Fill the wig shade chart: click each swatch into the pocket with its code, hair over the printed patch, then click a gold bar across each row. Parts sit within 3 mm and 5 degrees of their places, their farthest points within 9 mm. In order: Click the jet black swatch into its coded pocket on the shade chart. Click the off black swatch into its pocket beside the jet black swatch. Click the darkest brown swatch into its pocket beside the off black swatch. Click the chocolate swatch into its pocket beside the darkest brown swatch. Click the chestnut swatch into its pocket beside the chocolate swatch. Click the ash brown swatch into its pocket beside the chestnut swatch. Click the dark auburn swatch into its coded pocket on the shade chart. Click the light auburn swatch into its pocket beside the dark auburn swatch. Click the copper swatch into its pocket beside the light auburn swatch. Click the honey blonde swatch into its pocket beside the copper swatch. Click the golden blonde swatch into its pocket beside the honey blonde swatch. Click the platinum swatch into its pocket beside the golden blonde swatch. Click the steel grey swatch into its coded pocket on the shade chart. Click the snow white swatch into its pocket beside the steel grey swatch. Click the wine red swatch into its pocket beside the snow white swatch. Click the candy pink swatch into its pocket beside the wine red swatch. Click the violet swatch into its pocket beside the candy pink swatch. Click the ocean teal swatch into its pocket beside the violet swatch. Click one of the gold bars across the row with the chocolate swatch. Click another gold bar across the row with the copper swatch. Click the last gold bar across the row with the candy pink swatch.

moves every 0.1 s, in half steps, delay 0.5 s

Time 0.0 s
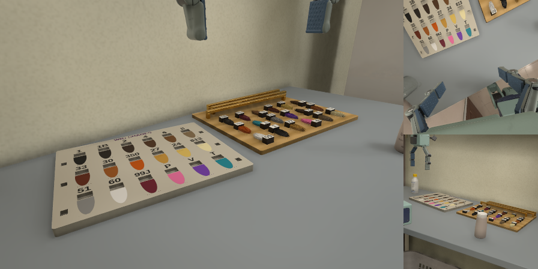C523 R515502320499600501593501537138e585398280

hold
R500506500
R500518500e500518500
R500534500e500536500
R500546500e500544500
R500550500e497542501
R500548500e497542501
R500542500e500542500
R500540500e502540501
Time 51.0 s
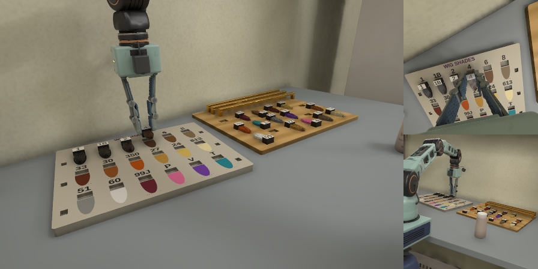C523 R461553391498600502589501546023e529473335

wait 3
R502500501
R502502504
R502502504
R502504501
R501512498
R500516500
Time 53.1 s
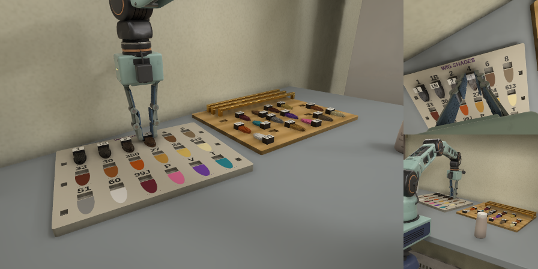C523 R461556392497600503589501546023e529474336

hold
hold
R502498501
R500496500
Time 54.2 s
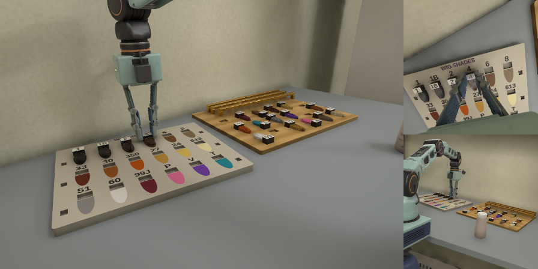C523 R461556392499600502589500546023e529474336

hold
hold
hold
R500500500500500500513
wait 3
R500498500
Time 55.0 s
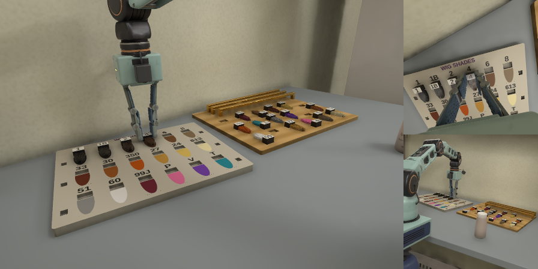C523 R461556392498600502589500546023e529474336

R500486500
R503476499498500499500
R506466501498506499500
R512464507500514500500
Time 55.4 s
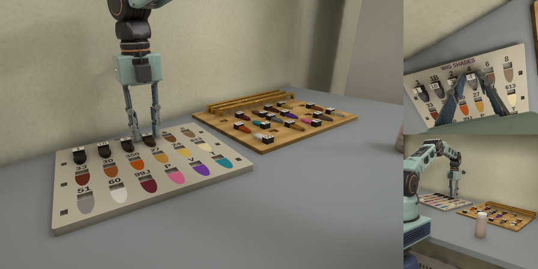C523 R461556392498600502589500546036e529474336

R527470513500528500500
R545478521501546498500
R561486530501566498500
R574492536500580500500
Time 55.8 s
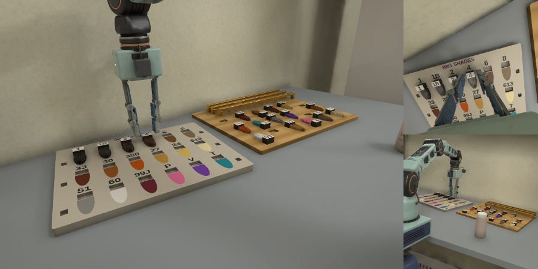C523 R461552392499600501589500545036e530473336

R579496539500584500500
R579498539500586500500
R579500539501586498500
R578500540501586498500
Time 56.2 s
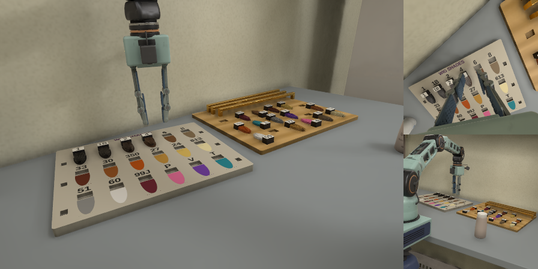C523 R470547396500600502599500513036e534465335

R579500539501586498500
R579500539501586498500
R579500539501584498500
R577500539500584500500
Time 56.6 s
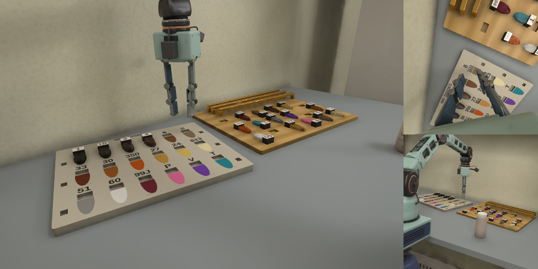C523 R488546405500600502587501450036e539458335

R579500539500586500500
R579500539501586498500
R579500539499586497500
R579500539499586497500
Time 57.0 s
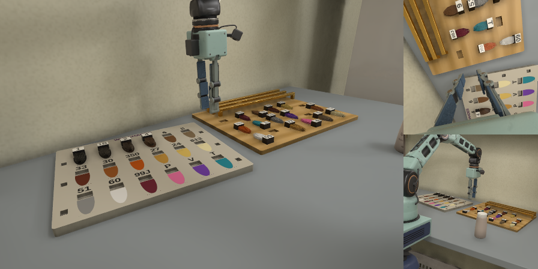C523 R507546414502600501532500405036e543455337

R578504538501584498500
R576508537501582498500
R563514531500568500500
R548520525500552500500
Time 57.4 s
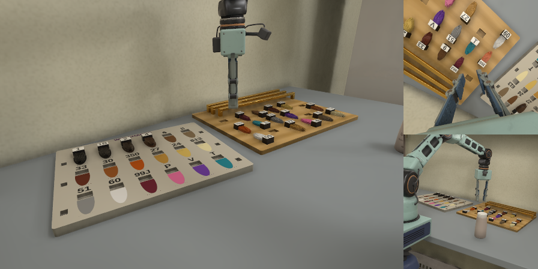C523 R523546422502600500475500403036e547456341

R529524514501532498500
R515522506501516498500
R506518501500506500500
R502514501
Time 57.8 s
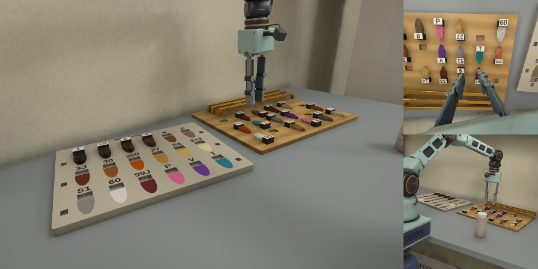C523 R538548430501600498425500434036e550458347

R499508502
R498504499
hold
R500500500
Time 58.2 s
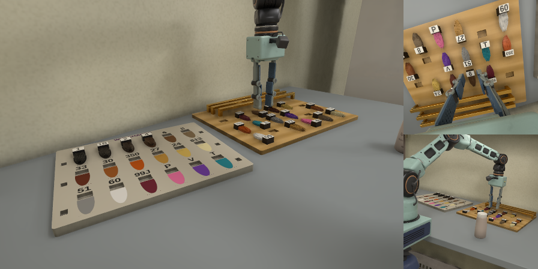C523 R543552432501600498415500447036e550461349

hold
hold
hold
R500506500
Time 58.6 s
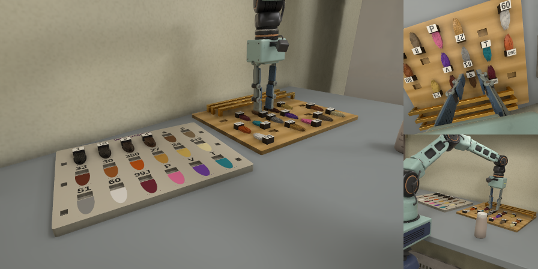C523 R543554432501600498415500447036e550461349

R500512500
R500516500
R500514500
R502512501
R502508501501500498464
hold
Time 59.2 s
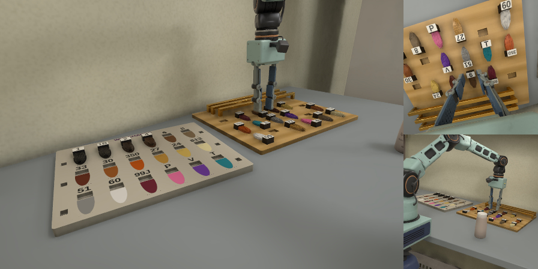C523 R543555432501600498415500447036e550462349

R498500499500500500500
R500500500
hold
hold
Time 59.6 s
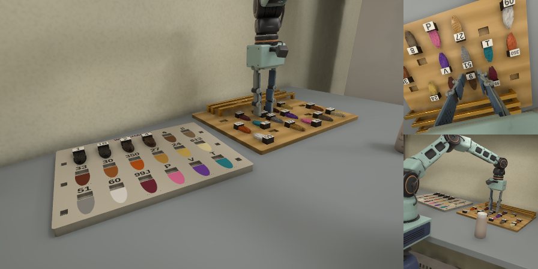C523 R543557432502600498415500447036e550463350

R500498500
R500488500
R497476501
R493464500500496500500
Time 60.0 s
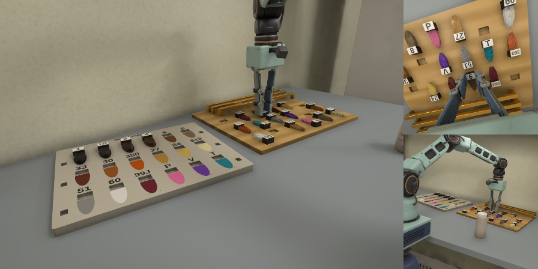C523 R543557432502600498415500447023e550463350

R487460499500488500500
R474464497500472500500
R458472497500454500500
R440484496500436500500
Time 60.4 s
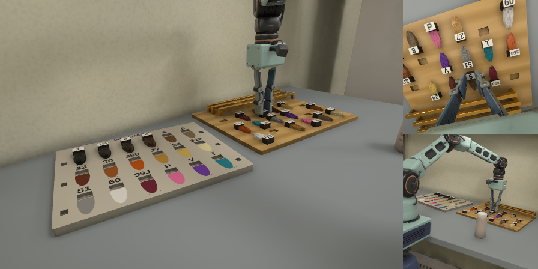C523 R543555432502600498415500447023e550462349

R426494492499422502500
R421498489499416502500
R422500487499416502500
R426500485501416503500e480516495
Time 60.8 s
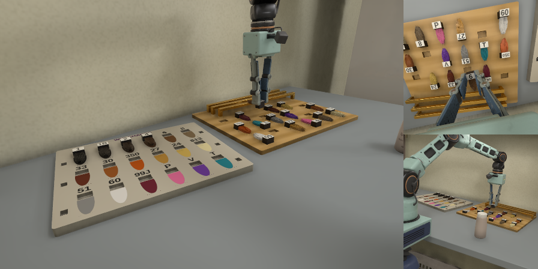C523 R537547431502600499428500431023e550460348

R428500482501416503500
R426500476499414502500
R428500473499414502500
R432502470499414502500
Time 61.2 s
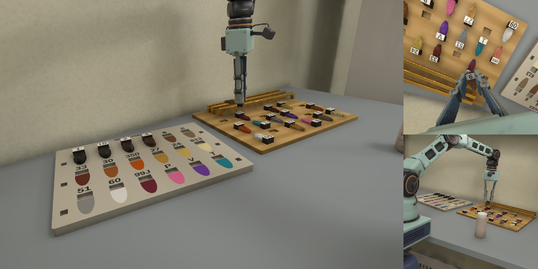C523 R521546429502600499481500402023e547463348

R433500464499414502500
R434500458499414502500
R438500455499414502500
R440500452499414502500
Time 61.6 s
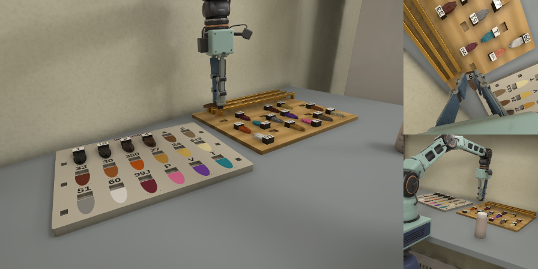C523 R505546424502600501544500410023e543466347

R442500448499416502500
R442502444499414502500
R445504443499416502500
R456514452498430499500
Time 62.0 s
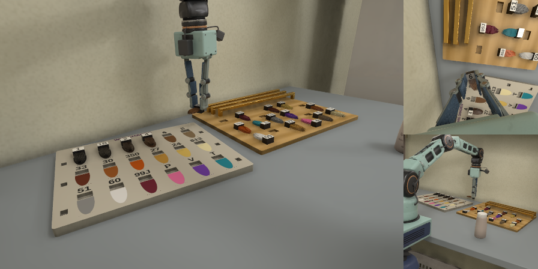C523 R491546416501600501590500456023e540466343

R466520462498446499500
R479526476499466502500
R489524487499482502500
R494520494499492502500
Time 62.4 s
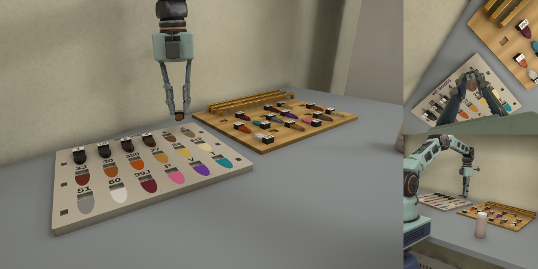C523 R478547404499600501598501518023e537465339

R498514499500498500500
R502508501
R500504500
hold
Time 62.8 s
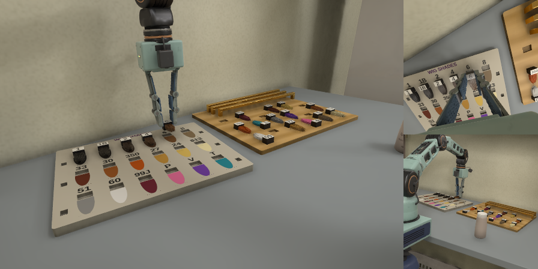C523 R473552398499600501589500545023e535466337

hold
hold
hold
hold
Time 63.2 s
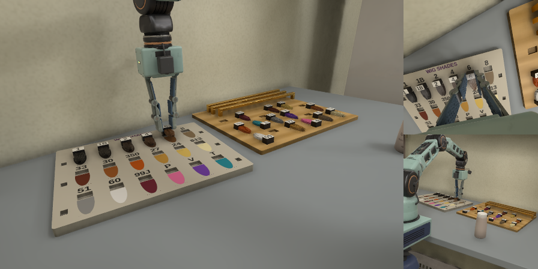C523 R472554398499600501589500546023e535467337

R502502501
R502506501
R502512501
R501516498
R503512499
R500506500
hold
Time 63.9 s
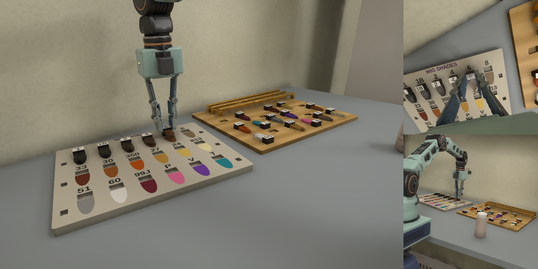C523 R473554398499600501589500546023e534467338

hold
R500524500
R503540499
R503548499
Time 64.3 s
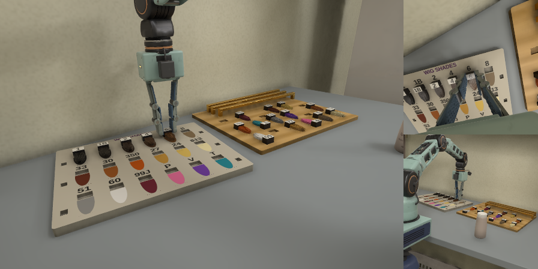C523 R473556398499600501589501546023e534467338

R503550499
R503538499
R500524500498500496500
R500512500
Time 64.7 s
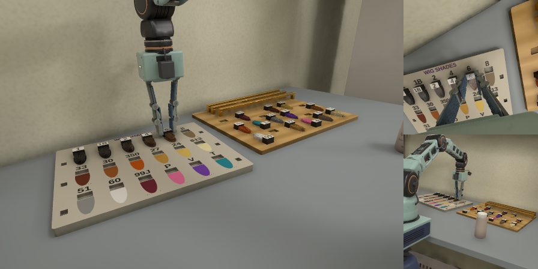C523 R473556398498600501589501546023e534467338

R500502500
R500500500
hold
hold
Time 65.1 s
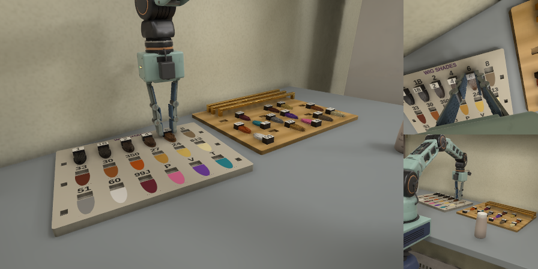C523 R473556398498600502589501546023e534467338

R500498500
R500496500
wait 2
R500500500500500500500
hold
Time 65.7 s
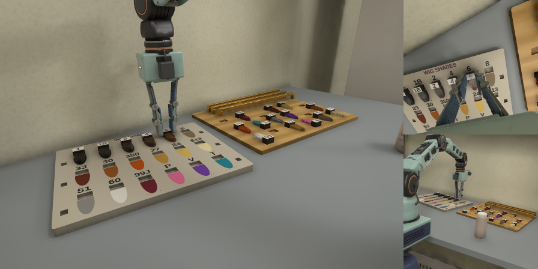C523 R473556398499600501589501546023e534467337

hold
hold
hold
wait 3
R500500500500500500513
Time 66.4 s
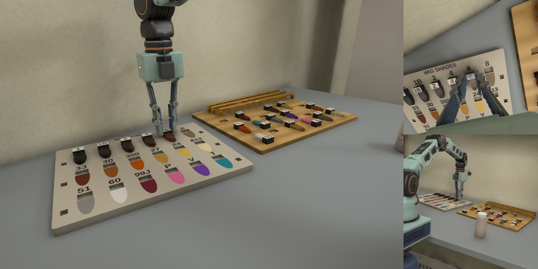C523 R473556398499600501589501546023e534467337

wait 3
R500498500
R500488500
R502476501498500499500
R506466506
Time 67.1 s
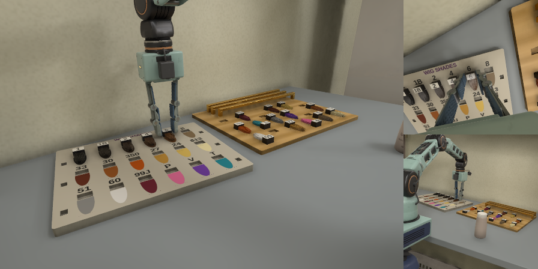C523 R473556398499600501589501546036e534467337

R515466513
R531470527
R545476542500498500500
R563486559
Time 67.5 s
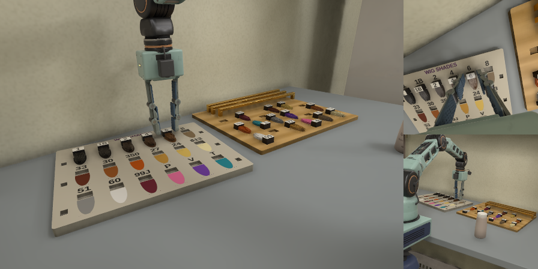C523 R473554398499600501589501546036e535466337

R578494570502498501500
R585498569
R587498566501498498500
R587502561501498498500
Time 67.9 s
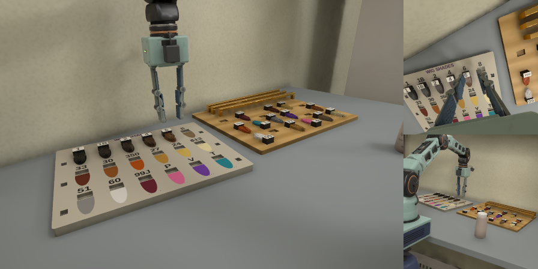C523 R479547404499600501588501547036e538464340

R586502554
R590500547502498501500
R593498542
R594498533502498501500
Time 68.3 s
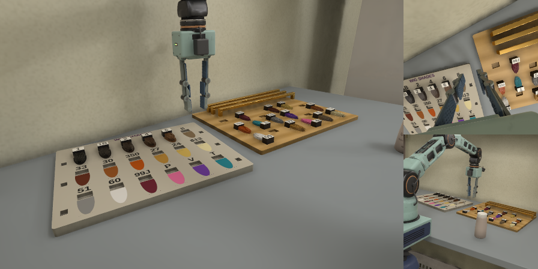C523 R497546418499600501588500548036e547462347

R594500524
R598500517501498498500
R600500511501498498500
R602500503
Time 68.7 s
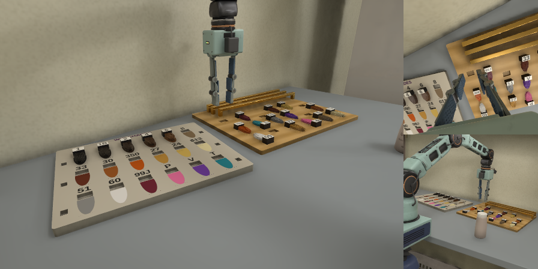C523 R517546429498600502587500549036e556459351

R604498495500498500500
R605498489
R607500483500498500500
R609502479503498499500
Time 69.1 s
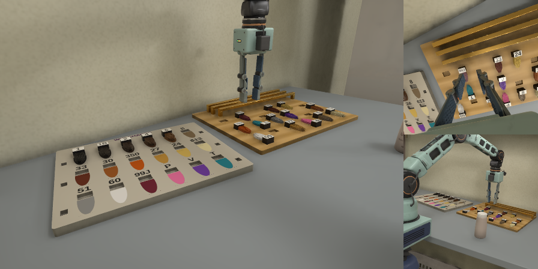C523 R538546433498600503586500550036e566452352

R602506478
R588512479500498500500
R566520482
R541524489
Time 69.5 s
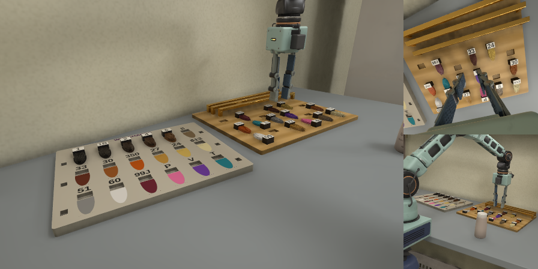C523 R561546431498600503586500552036e577444349

R520524493
R508520498
R503514499
R500508500
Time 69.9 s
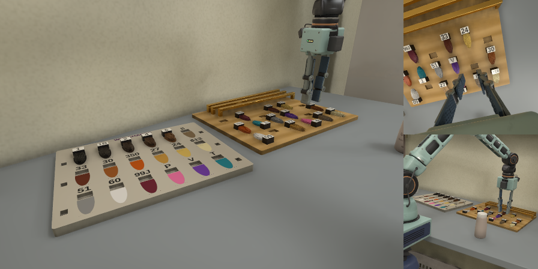C523 R580549427497600504585500553036e586440346

hold
hold
hold
hold
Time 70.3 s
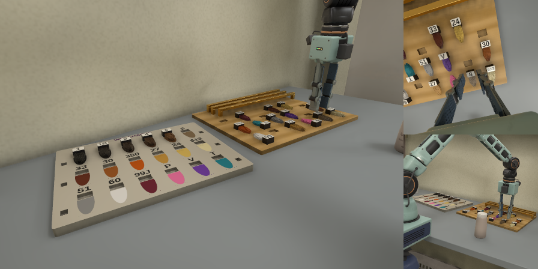C523 R583553426498600504585500553036e586440347

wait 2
R499506502
R499512502
R500516500
R500516500
R498512499
R498508499
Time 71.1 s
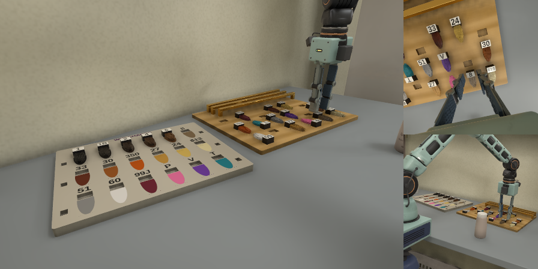C523 R583554426498600504585500553036e586441348

hold
hold
R502500501500500500464
hold
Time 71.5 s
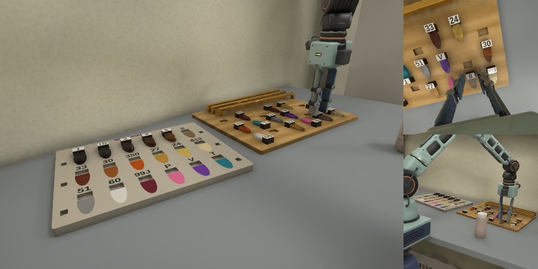C523 R583557426498600504585500553036e586442349

hold
hold
hold
hold
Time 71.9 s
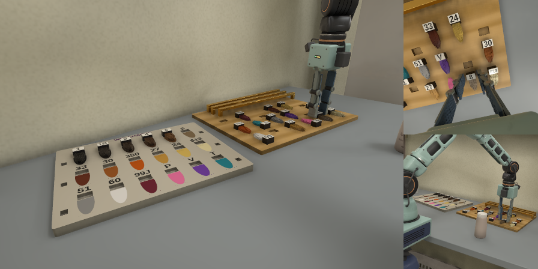C523 R582558426498600504585500553036e586442349

R500498500
R500488500
R497474501
R492464502
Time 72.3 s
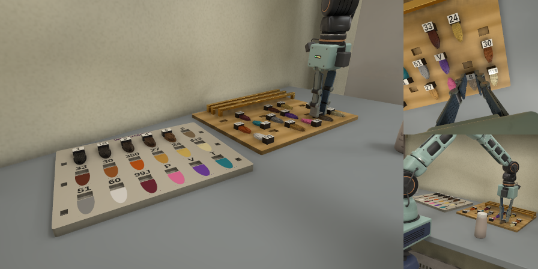C523 R583558426498600504585500553023e586442349

R484460504
R465466512
R444472521
R419484525498502499500
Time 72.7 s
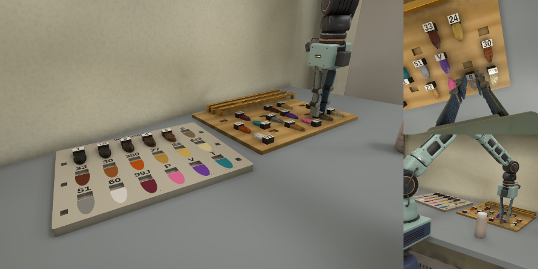C523 R583556426498600504585500553023e586441348

R402492529
R394500529
R394502524500502500500
R394500515
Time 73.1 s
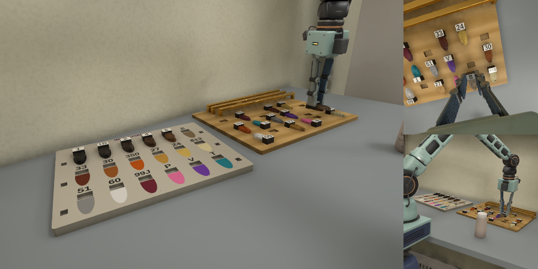C523 R577548428498600504585500553023e583441347

R396500509500502500500
R402500499500502500500
R402502490500502500500
R405500480500502500500
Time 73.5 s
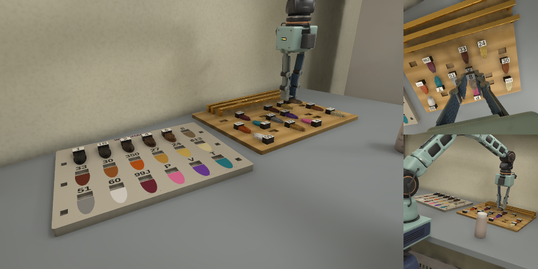C523 R556546434499600503586500552023e573449352

R408500472499502502500
R407500461499502502500
R410500453500502500500
R414500446500502500500
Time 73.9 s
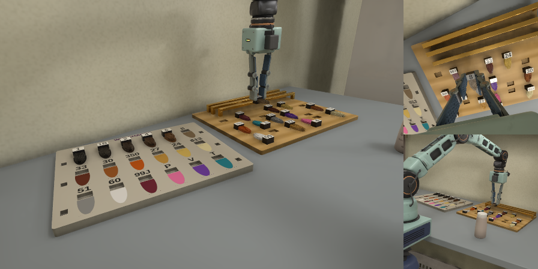C523 R534546435499600502587499550023e563457354

R414500437
R415502431499502502500
R419506428497502501500
R433514436498502499500e462504466
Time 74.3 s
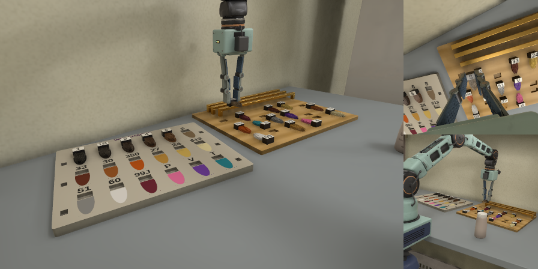C523 R513546428499600502587500549023e554460351

R450520451
R470524469
R484524484
R494520494
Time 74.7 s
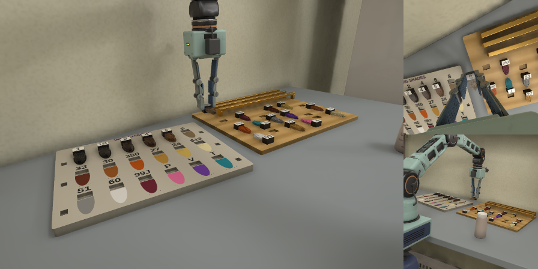C523 R494547414499600501588500547023e545460343

R497514498
R500508500
R500504500
hold
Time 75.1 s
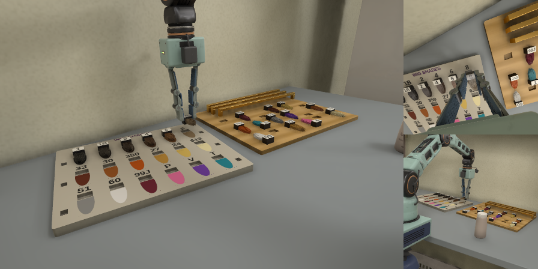C523 R485551405500600501588500547023e540461339

R500500500
hold
hold
hold
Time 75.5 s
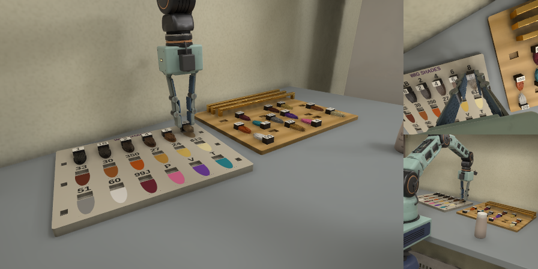C523 R484554404500600501588500547023e540461340

R499500502
R499502502
R501504503
R502506501
R500512500
R501516498
R500514500
hold
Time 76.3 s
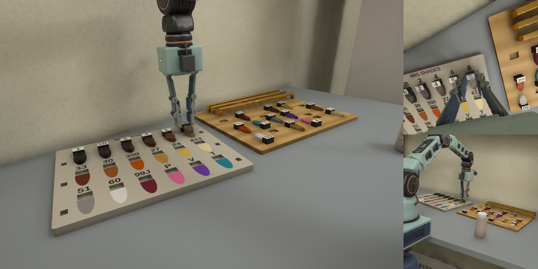C523 R484554404499600501588500547023e540462340

hold
R500524500
R501538498
R501548498
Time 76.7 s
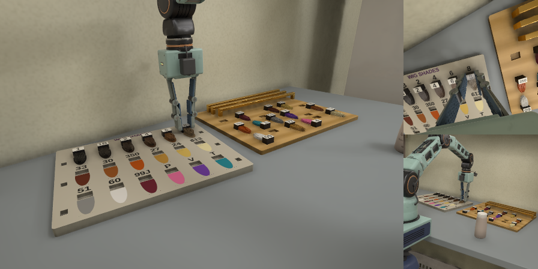C523 R484556404499600501588500547023e540462340

R501550498
R503538499
R500524500
R500512500
